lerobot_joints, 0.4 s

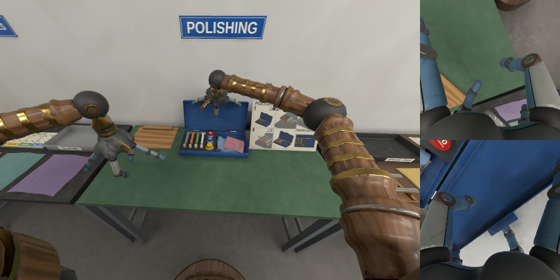R joints 18 95 -88 78 59 -74 65, 944 -2 1070, 64 0 -77, 77 -1 64, 80, tips 0 -50 179, 146 0 157, 0 50 179, -146 0 157. L joints 80 97 -81 132 101 -92 68, 481 369 1020, -1 1 -100, -97 -25 0, 66, tips 0 42 179, 146 0 157, 0 -43 178, -146 0 157. Torso joints 246. Base. Camera 121 6 1499, 75 3 -66, 4 -100 0
{"right_j1.pos": 18.3, "right_j2.pos": 95.0, "right_j3.pos": -87.8, "right_j4.pos": 78.2, "right_j5.pos": 58.9, "right_j6.pos": -73.6, "right_j7.pos": 64.7, "right_grip.pos": 41, "right_thumb_x.pos": 0.0, "right_thumb_y.pos": -49.9, "right_thumb_z.pos": 179.1, "right_index_x.pos": 146.0, "right_index_y.pos": 0.0, "right_index_z.pos": 157.3, "right_middle_x.pos": 0.4, "right_middle_y.pos": 49.9, "right_middle_z.pos": 178.9, "right_ring_x.pos": -145.8, "right_ring_y.pos": 0.0, "right_ring_z.pos": 157.4, "left_j1.pos": 80.0, "left_j2.pos": 96.7, "left_j3.pos": -81.0, "left_j4.pos": 132.5, "left_j5.pos": 100.8, "left_j6.pos": -92.5, "left_j7.pos": 67.9, "left_grip.pos": 34, "left_thumb_x.pos": 0.0, "left_thumb_y.pos": 42.4, "left_thumb_z.pos": 178.7, "left_index_x.pos": 146.1, "left_index_y.pos": 0.0, "left_index_z.pos": 157.5, "left_middle_x.pos": 0.2, "left_middle_y.pos": -43.0, "left_middle_z.pos": 178.4, "left_ring_x.pos": -145.7, "left_ring_y.pos": -0.2, "left_ring_z.pos": 157.2, "t1.pos": 246.5, "forward.pos": 0.0, "left.pos": 0.0, "turn_left.pos": 0.0}

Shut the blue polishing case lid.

{"right_j1.pos": 18.4, "right_j2.pos": 95.2, "right_j3.pos": -87.2, "right_j4.pos": 78.5, "right_j5.pos": 60.3, "right_j6.pos": -75.0, "right_j7.pos": 64.1, "right_grip.pos": 38, "right_thumb_x.pos": 0.0, "right_thumb_y.pos": -46.0, "right_thumb_z.pos": 178.6, "right_index_x.pos": 146.0, "right_index_y.pos": 0.0, "right_index_z.pos": 157.2, "right_middle_x.pos": 0.4, "right_middle_y.pos": 45.6, "right_middle_z.pos": 178.4, "right_ring_x.pos": -145.6, "right_ring_y.pos": 0.0, "right_ring_z.pos": 157.7, "left_j1.pos": 80.0, "left_j2.pos": 96.7, "left_j3.pos": -81.0, "left_j4.pos": 132.5, "left_j5.pos": 100.8, "left_j6.pos": -92.5, "left_j7.pos": 67.9, "left_grip.pos": 34, "left_thumb_x.pos": 0.0, "left_thumb_y.pos": 42.5, "left_thumb_z.pos": 178.7, "left_index_x.pos": 145.2, "left_index_y.pos": 0.0, "left_index_z.pos": 157.7, "left_middle_x.pos": 0.2, "left_middle_y.pos": -43.1, "left_middle_z.pos": 178.4, "left_ring_x.pos": -145.4, "left_ring_y.pos": -0.3, "left_ring_z.pos": 157.6, "t1.pos": 246.5, "forward.pos": 0.0, "left.pos": 0.0, "turn_left.pos": 0.0}
